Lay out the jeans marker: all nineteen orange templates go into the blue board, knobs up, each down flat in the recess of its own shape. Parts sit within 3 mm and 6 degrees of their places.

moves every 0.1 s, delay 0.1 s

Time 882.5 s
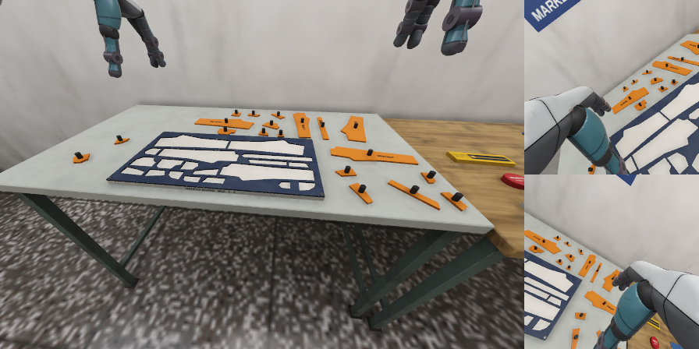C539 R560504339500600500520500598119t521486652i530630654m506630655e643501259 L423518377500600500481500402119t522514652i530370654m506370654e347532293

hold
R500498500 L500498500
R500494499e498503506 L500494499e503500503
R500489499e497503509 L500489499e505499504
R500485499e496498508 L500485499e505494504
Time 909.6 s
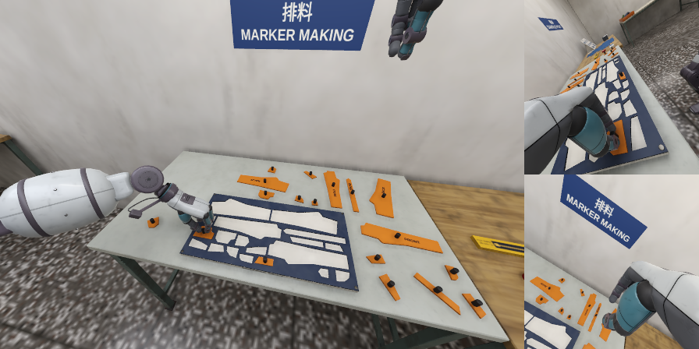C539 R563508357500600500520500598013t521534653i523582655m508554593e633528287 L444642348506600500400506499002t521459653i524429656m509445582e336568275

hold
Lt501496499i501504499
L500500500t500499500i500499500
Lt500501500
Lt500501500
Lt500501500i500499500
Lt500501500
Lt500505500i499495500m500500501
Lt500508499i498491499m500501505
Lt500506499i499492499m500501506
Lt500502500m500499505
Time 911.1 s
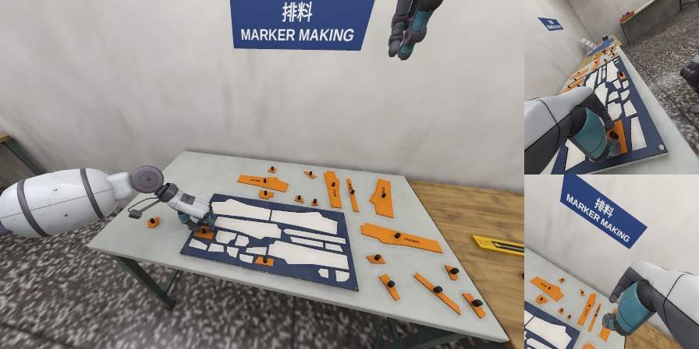C539 R563508357500600500520500598013t521534653i523582655m508554593e633528287 L444641347506600500400506499014t521466653i523418655m509445590e336568275

L499480500m499500502
L492482502500502500500m500500502
L482490504500505500500
L469497508500510500500
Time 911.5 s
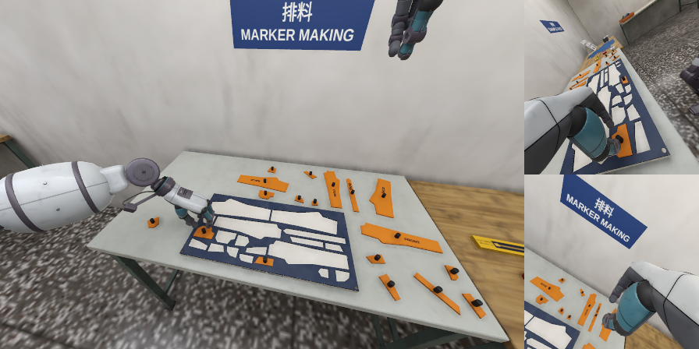C539 R563508357500600500520500598013t521534653i523582655m508554593e633528287 L442635348506600500400506501013t521465653i523418655m508445592e335566274

L457500511499514499500
L449501513499517499500e499495500
L445501514500518500500
L444500514500519501500
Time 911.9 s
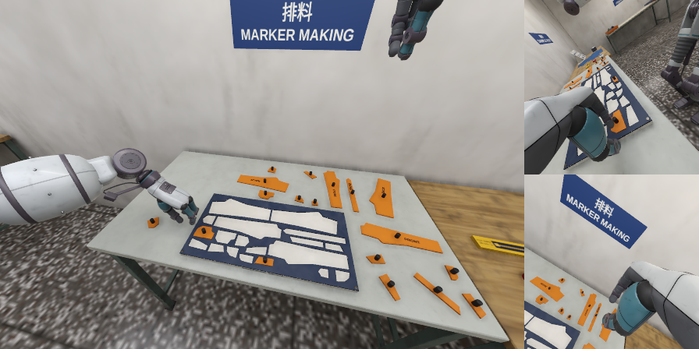C539 R563508357500600500520500598013t521534653i523582655m508554593e633528287 L426634352507600499402507519013t521465653i523418655m509445593e334563272

L444501514499519501500
L446501514499518501500
L449502513499517501500
L458506510499514501500
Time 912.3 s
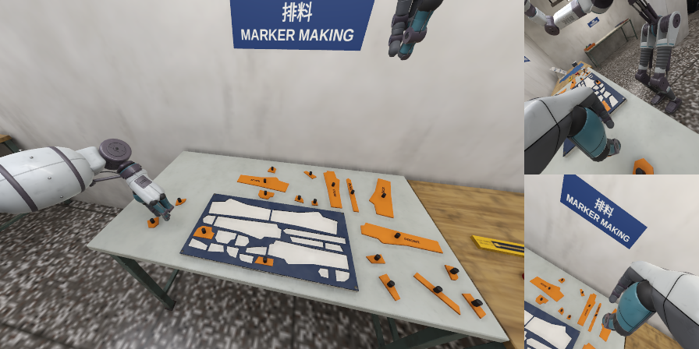C539 R563508357500600500520500598013t521534653i523582655m508554593e633528287 L402634357508600497411508545013t521465653i523418655m509445593e335565275

L472511506499509501500
L485512503499505502500
L494509501500503502500
Le501499503
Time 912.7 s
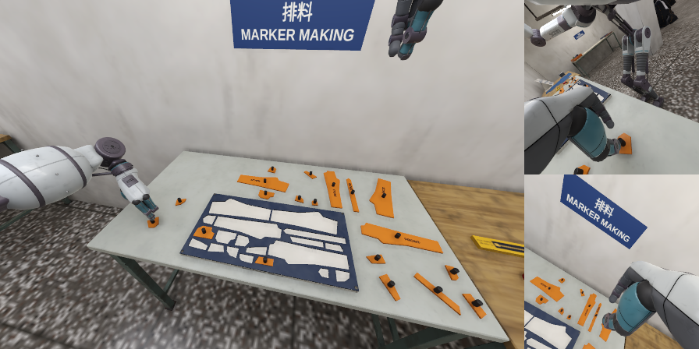C539 R563508357500600500520500598013t521534653i523582655m508554593e633528287 L389637360507600495418509557013t521465653i523418655m509445593e338568278

L500502500
hold
hold
hold
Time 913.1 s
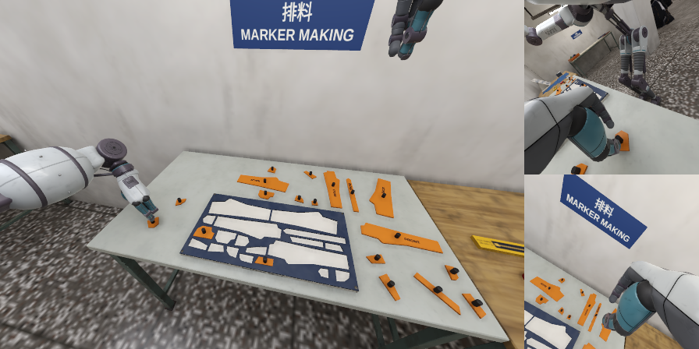C539 R563508357500600500520500598013t521534653i523582655m508554593e633528287 L388638360506600496419508558013t521465653i523418655m509445593e338568279

L501504500
L501508500t500498500i500501500
L501512500t500495500i500504500
L500513500
L500511500t500495500i500504500
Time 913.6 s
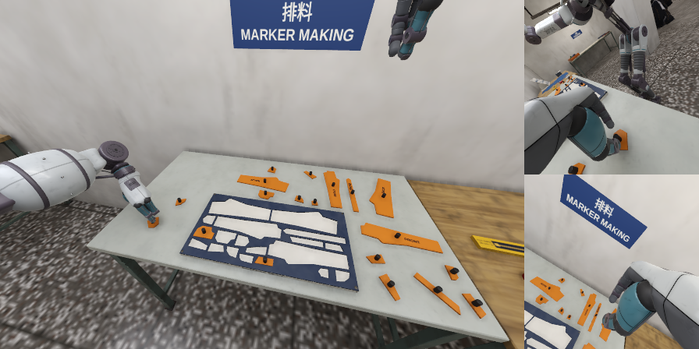C539 R563508357500600500520500598013t521534653i523582655m508554593e633528287 L389641360506600495419508558011t521464653i523419655m509445593e338569279

L500508500t500496500i501504500
Lt500496500i501504500
Lt500496500i501504500
Lt500496500i500504500
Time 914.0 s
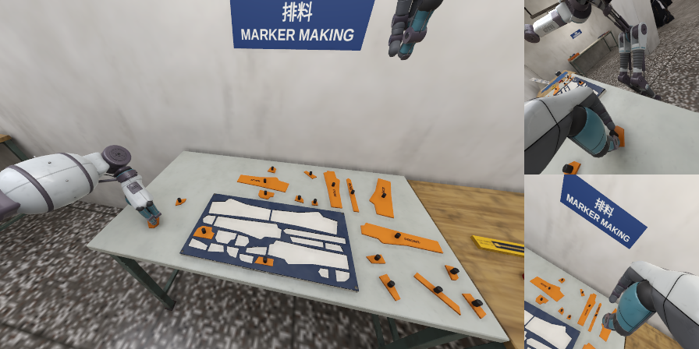C539 R563508357500600500520500598013t521534653i523582655m508554593e633528287 L389645360506600496419508558003t522458653i524425655m509445593e339570279

Lt500499499i500501499
Lt500496498i500504498m500500498
Lt501495498i501505498m500501496
hold
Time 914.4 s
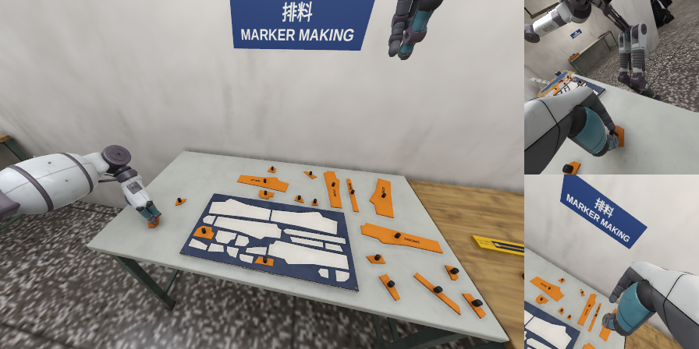C539 R563508357500600500520500598013t521534653i523582655m508554593e633528287 L389645360506600496419508558001t521457653i524426655m509445593e339570279

L500495500m500500496
L502489500500499500500m500500496
L511478498500497500500m500500496
L522471495500494500500m500500496
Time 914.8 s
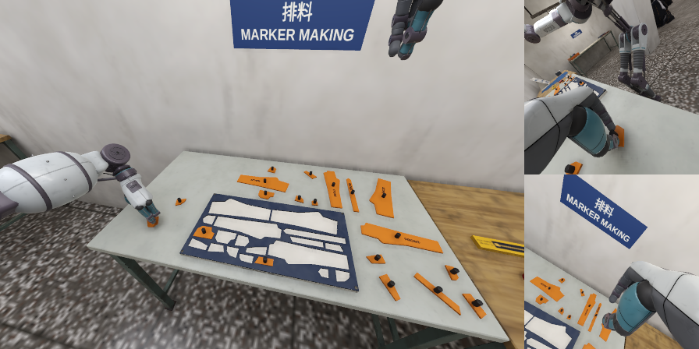C539 R563508357500600500520500598013t521534653i523582655m508554593e633528287 L389642360506600496419508558000t521457653i524426654m509446587e339569279

L536474491500490500500
L547484488500486500500m500500497e494489492
L554494487500484499500e495492493
L556498487500484499500m500499497e496495494
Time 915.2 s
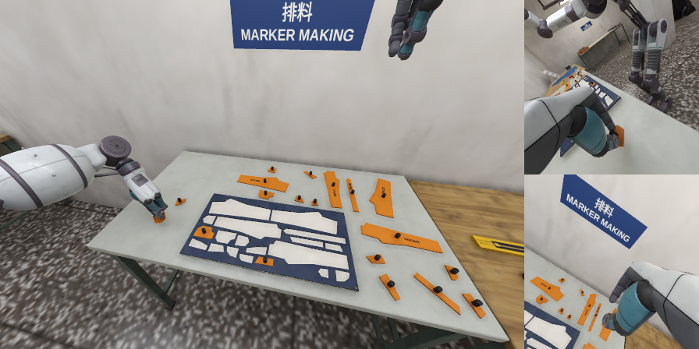C539 R563508357500600500520500598013t521534653i523582655m508554593e633528287 L400633358506600496413507549000t522457653i524427654m509446584e336565276

L556501486500484499500
L556500487500483499500
L557500486500483498500
L557500486501484498500
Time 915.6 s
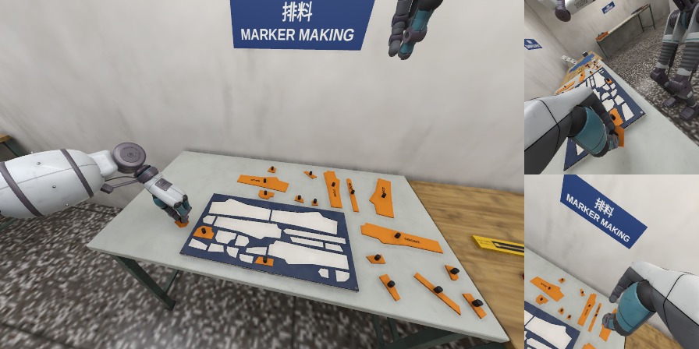C539 R563508357500600500520500598013t521534653i523582655m508554593e633528287 L427632352505600497403506523001t522457653i524427654m509445580e336565275

L556500486501484499500
L556500486501483499500e506507509
L557500486501483499500
L557500486501484499500
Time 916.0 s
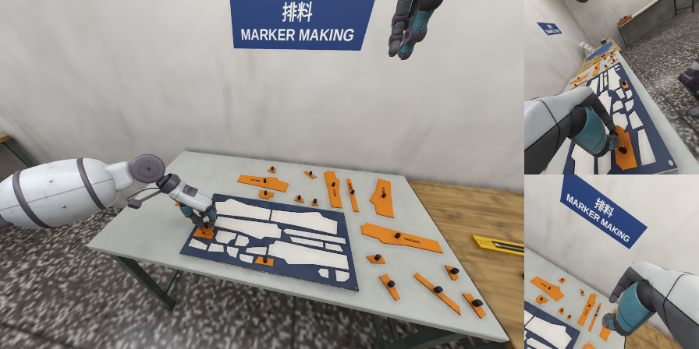C539 R563508357500600500520500598013t521534653i523582655m508554593e633528287 L451632346506600499400506499001t522457653i524427654m509445580e338568278

L554503487501485499500
L548507489501487499500
L535513492500490498500
L521517495500494499500
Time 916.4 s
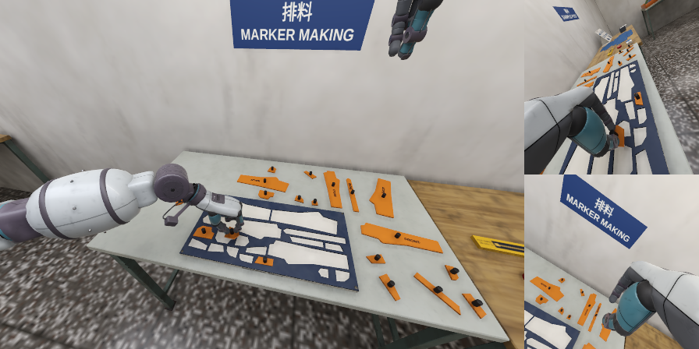C539 R563508357500600500520500598013t521534653i523582655m508554593e633528287 L473634341506600501403506478001t522457653i524427654m509445580e344577285

L508515498
L502509499
L500504500
hold
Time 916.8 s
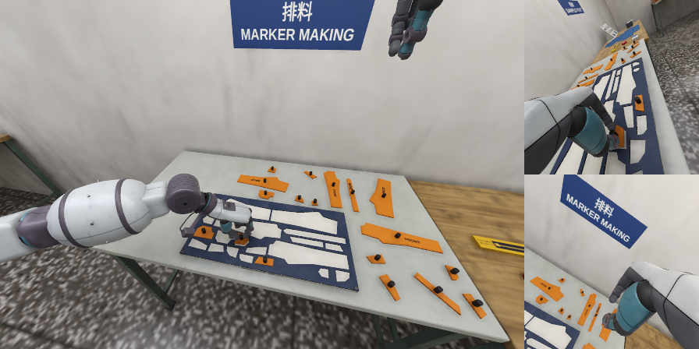C539 R563508357500600500520500598013t521534653i523582655m508554593e633528287 L478639339506600501404506472001t522457653i524427654m509445580e347582287

hold
hold
L500501500501498500500
L500503501501497500500
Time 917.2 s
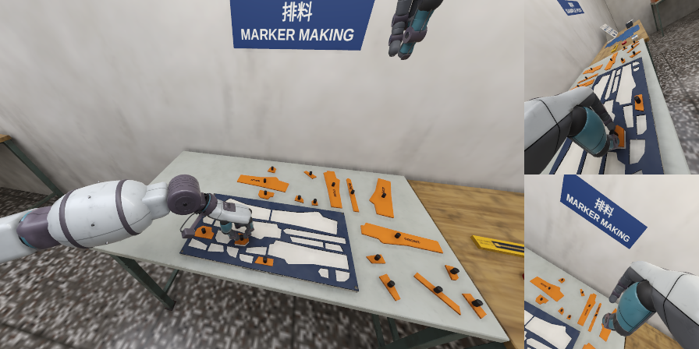C539 R563508357500600500520500598013t521534653i523582655m508554593e633528287 L478640339506600502404506472001t522457653i524427654m509445580e347582287

L500504500
L500504500
L500504500
L500504500
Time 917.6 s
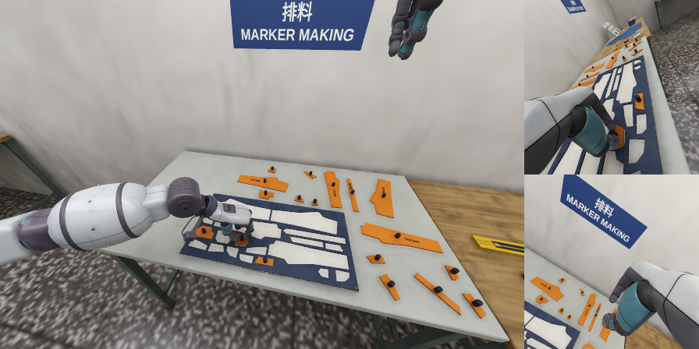C539 R563508357500600500520500598013t521534653i523582655m508554593e633528287 L479641340506600502405507470001t522457653i524427654m509445580e347582287

L500503500
L500503500
hold
hold
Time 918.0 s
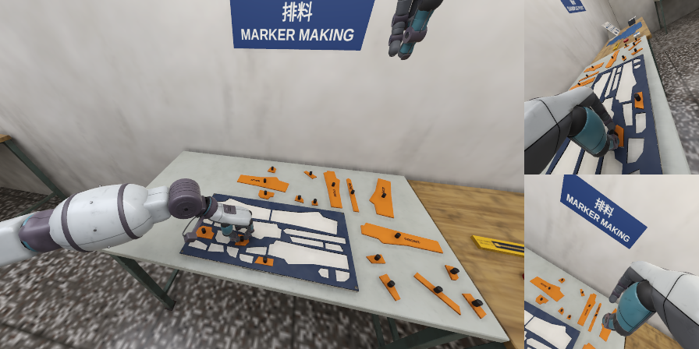C539 R563508357500600500520500598013t521534653i523582655m508554593e633528287 L479642340506600502405507470001t522457653i524427654m509445580e347583287

L500500500t500496499i500503499
Lt500499500i500501500
Lt500501500i500499500
hold
Lt500501500i500499500
Lt500501500i500499500
Lt500503500i499497500
Lt500506500i499495500m500500502
Lt500506500i499495500m500499505
Lm500502508
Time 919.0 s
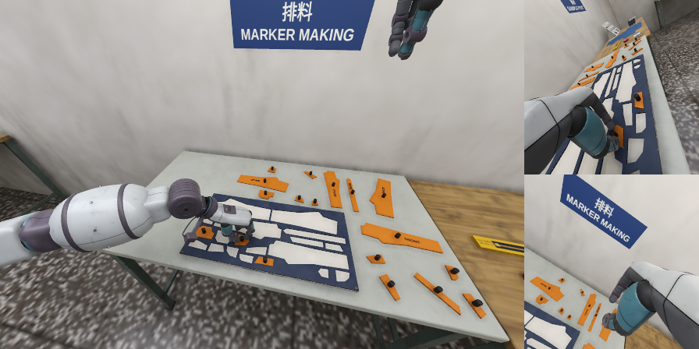C539 R563508357500600500520500598013t521534653i523582655m508554593e633528287 L479642340506600502405507470007t521461653i524422654m509445581e347583286

L500498500m500500506
L500493501m499499504
L501485506m500500503e502493506
L505476514500501500500m500500503
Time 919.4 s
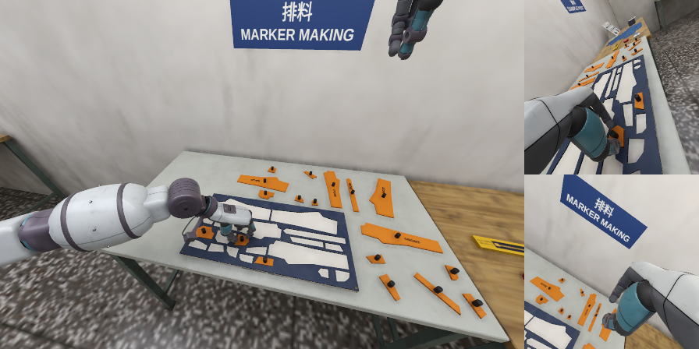C539 R563508357500600500520500598013t521534653i523582655m508554593e633528287 L479641340506600502405507470012t521465653i523419654m509445588e347583287

L510474525500503500500
L514482537499504500500m500500502
L517490547499505500500m500500502
L519496551500506500500
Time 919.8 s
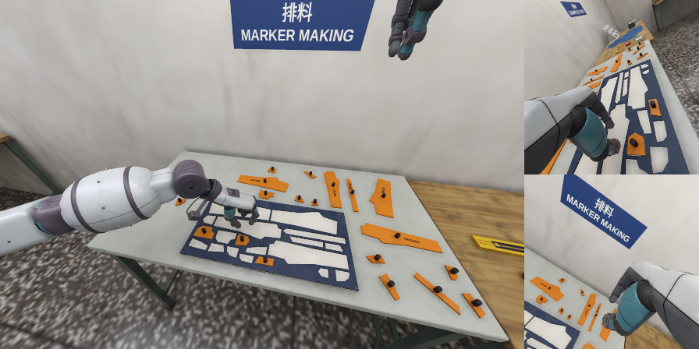C539 R563508357500600500520500598013t521534653i523582655m508554593e633528288 L482632350506600502404507473012t521465653i523419654m509445591e352582295

L520499552501506500500e535509533
L520500552501505500500e536507532
L519500552500505500500e538507531
L519500552500505499500e540506529
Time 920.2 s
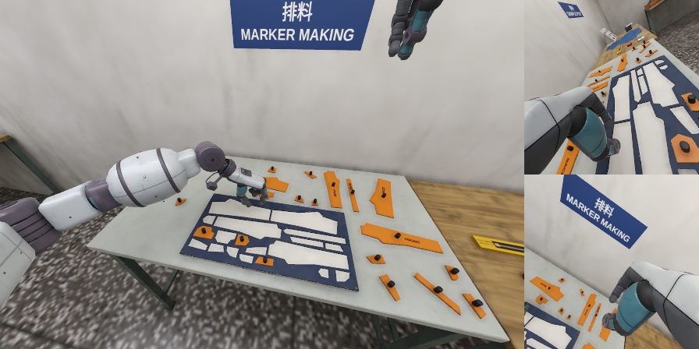C539 R563508357500600500520500598013t521534653i523582655m508554593e633528287 L489631369507600501402507481012t521465653i523419654m509445593e367587308

L519502550501505499500e540504527
L517506545501505500500
L513511536501504500500
L508515523
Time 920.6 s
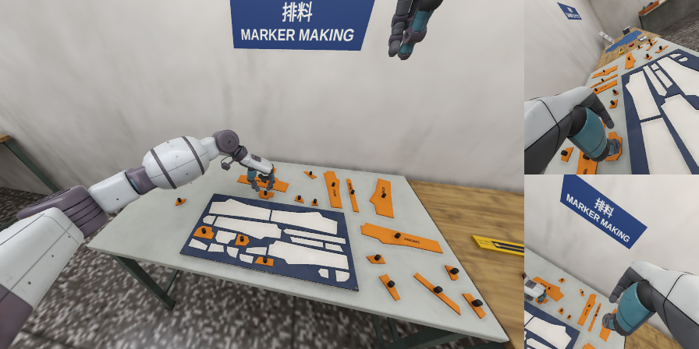C539 R563508357500600500520500598013t521534653i523582655m508554593e633528287 L498632393508600499401508490012t521465653i523419654m509445593e385589320

L504516512
L501512504501500501500
L499506501
L499502500501500500500
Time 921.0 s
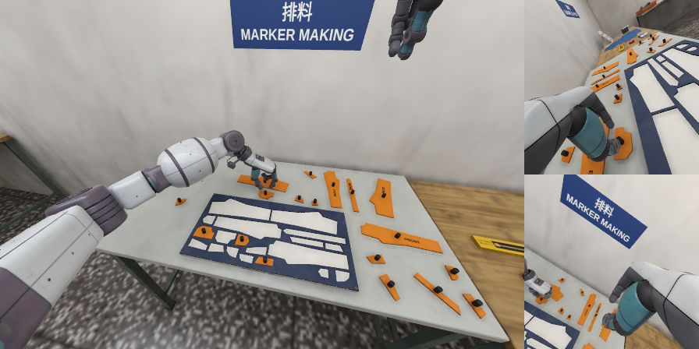C539 R563508357500600500520500598013t521534653i523582655m508554593e633528287 L500638400508600500401508492012t521465653i523419654m509445593e392591323

hold
hold
L500504499
L500509499t500499500
